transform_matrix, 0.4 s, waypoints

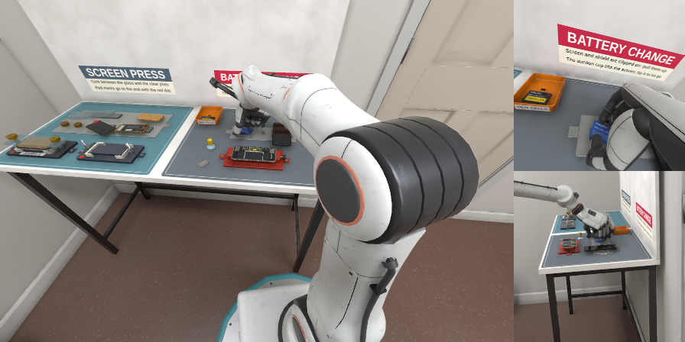R 699 125 14, 17 30 -94, 86 -52 -1, 17, tips 24 39 155, 24 92 157, 9 62 94, -14 58 84, -30 58 76. Camera 22 147 454, 70 -9 -71, -12 -99 0
matrix: 0.487 0.856 0.172 0.699 0.801 -0.517 0.303 0.125 0.348 -0.010 -0.937 0.014; gripper: 0.017; thumb: 0.024 0.039 0.155; index: 0.024 0.092 0.157; middle: 0.009 0.062 0.094; ring: -0.014 0.058 0.084; little: -0.030 0.058 0.076

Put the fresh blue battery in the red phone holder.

matrix: 0.487 0.857 0.169 0.691 0.800 -0.516 0.308 0.124 0.351 -0.015 -0.936 0.050; gripper: 0.002; thumb: 0.025 0.053 0.149; index: 0.026 0.079 0.151; middle: 0.009 0.064 0.089; ring: -0.015 0.060 0.080; little: -0.030 0.059 0.073
